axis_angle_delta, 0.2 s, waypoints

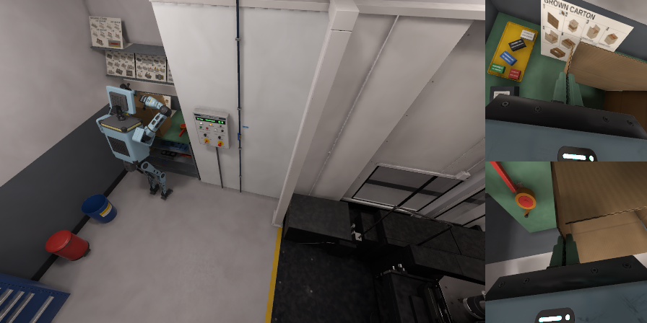R 424 -51 1295, 56 13 -82, -20 98 2, 3. L 550 333 1294, 59 13 -80, 21 -98 0, 3. Base. Camera -1013 -1786 2589, 61 25 -75, 38 -92 0

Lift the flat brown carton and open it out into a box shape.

right position: 0.0 0.1 0.0; rotation: 0.01 0.97 0.25 0.6; gripper: 2.2
left position: 0.0 0.1 0.0; rotation: 0.55 0.66 0.51 0.8; gripper: 0.0
base: 0.0 0.0 0.0
